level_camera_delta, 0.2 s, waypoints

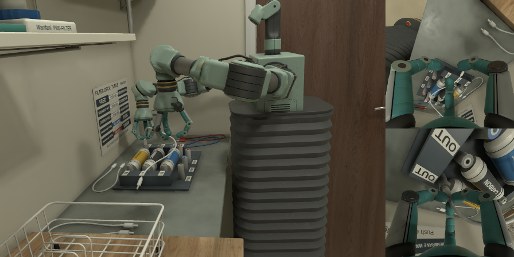R -251 449 1464, 3 96 -28, 2 -28 -96, 8, tips 0 -13 133, 9 6 132, -11 7 132. L -85 297 975, 0 100 0, -61 0 -79, 32, tips 0 24 133, 21 -12 133, -21 -12 133. Base. Camera 552, -2 27 96, 100 6 0

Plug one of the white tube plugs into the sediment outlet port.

R501516500500500500492t500512492i486492488m515491488 L500500500t500500500i500500500m500500500
